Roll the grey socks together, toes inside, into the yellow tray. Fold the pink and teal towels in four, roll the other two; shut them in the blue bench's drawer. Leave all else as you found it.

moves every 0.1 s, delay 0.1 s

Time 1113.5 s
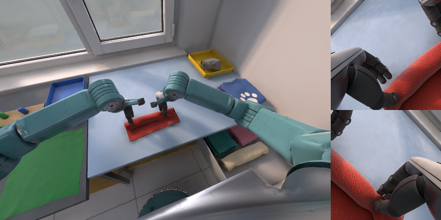C554 R495615333502598481461518590006t515527625i522548625m503549626e573583303 L460611318512597477530475408030t515476624i521431625m505430625e402563263 E480554

L500509499503500501500
L500509499503500501500
L500508500
L500506500502500500500
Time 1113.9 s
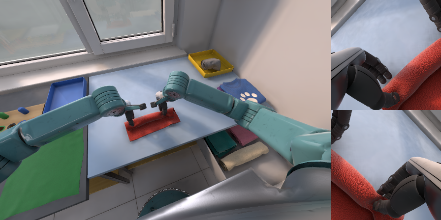C554 R495615333502598481461518590006t515527625i522548625m503549626e573583303 L460615318511598482530479407030t515476624i521431625m505430625e402564262 E480554

hold
L500502500
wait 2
Lt501498500i500501500m499503500
Lt501496500i500504500m499505500
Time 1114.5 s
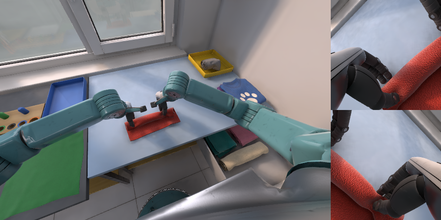C554 R495615333502598481461518590006t515527625i522548625m503549626e573583303 L460616319511598483530481406030t515476624i521431625m505430625e402565261 E480554

Lm500505500
Lt500496500i500504500m500505500
Lt500495500i500504500m500505500
Li500504500m500505500
